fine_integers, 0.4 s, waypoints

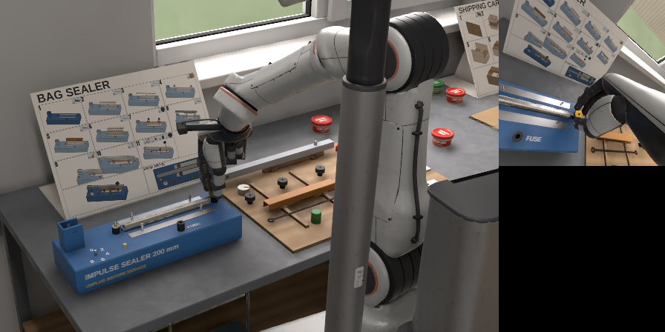R 556 92 103, -1 0 -100, 99 -17 -1, 15, tips 21 49 176, 34 85 178, 9 84 178, -14 60 80, -31 59 72. Base. Camera -729 631 887, 80 -39 -47, -43 -90 1
55641,9194,10253,-23926,-20214,74,1487,2062,4853,17610,3371,8516,17828,873,8425,17758,-1441,6016,7980,-3113,5935,7220,0,0,0

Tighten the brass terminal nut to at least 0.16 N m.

55754,9349,10199,-28675,-12720,79,20,2553,6037,17212,3279,7772,17566,859,7799,17506,-1457,6087,7923,-3043,5903,7280,11,2,2
